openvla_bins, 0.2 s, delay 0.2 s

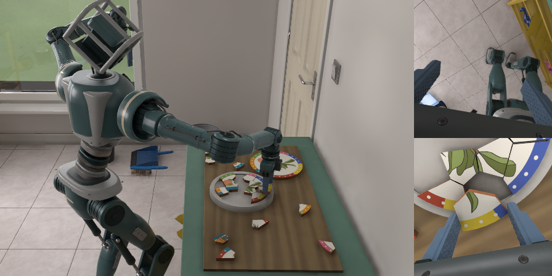R 235 179 1717, 0 89 46, 37 -43 82, 64. L -385 -352 2021, -1 89 46, 71 33 -62, 110. Base. Camera 1033, 1 -89 -47

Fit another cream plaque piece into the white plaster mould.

128 128 129 128 128 128 133 128 128 128 128 128 128 255 128 128 128
